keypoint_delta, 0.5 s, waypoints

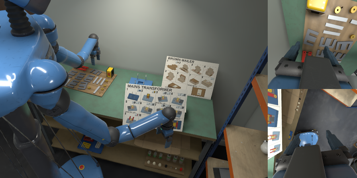R 211 955 658, 0 100 0, 38 0 -93, 94. L -305 934 1450, 0 100 0, -32 0 -95, 84. Base. Camera 1936, 3 65 76, 100 -4 0

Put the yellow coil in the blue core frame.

R500500500 L500500500 B566454500
